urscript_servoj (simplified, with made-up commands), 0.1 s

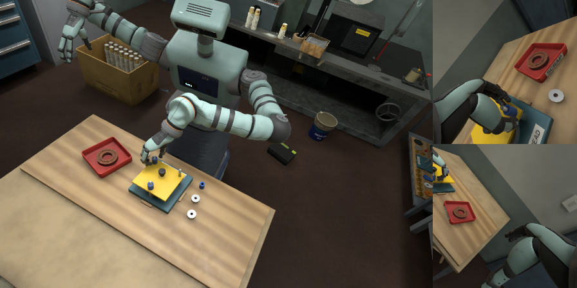R joints 130 107 -64 119 -115 115 -173, 438 -316 264, 0 0 -100, 100 0 0, 81, tips 13 -10 103, 18 89 104, 3 90 105. L joints 107 55 -66 103 100 -85 71, 586 45 97, 0 0 -100, -87 49 0, 29, tips 12 -19 104, 20 -60 105, 5 -60 105. Torso joints 114. Base. Camera 1004 312 740, -66 -13 -74, -36 92 16
right: servoj([2.2736, 1.8592, -1.1200, 2.0768, -2.0065, 2.0046, -3.0196])
right: rq_move(0)
right: set_thumb([0.013, -0.010, 0.103])
right: set_index([0.018, 0.089, 0.104])
right: set_middle([0.003, 0.090, 0.105])
left: servoj([1.8759, 0.9681, -1.1433, 1.8053, 1.7368, -1.4852, 1.2419])
left: rq_move(163)
left: set_thumb([0.012, -0.019, 0.104])
left: set_index([0.020, -0.060, 0.105])
left: set_middle([0.005, -0.060, 0.105])
set_torso([0.114])
set_base([0.000, 0.000, 0.0000])

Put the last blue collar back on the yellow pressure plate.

right: servoj([2.2739, 1.8602, -1.1197, 2.0776, -2.0061, 2.0049, -3.0196])
left: servoj([1.9397, 0.9778, -1.1289, 1.7704, 1.8229, -1.5331, 1.2315])
left: rq_move(162)
left: set_thumb([0.012, -0.018, 0.104])
left: set_middle([0.006, -0.061, 0.105])
set_base([0.000, 0.000, 0.0003])
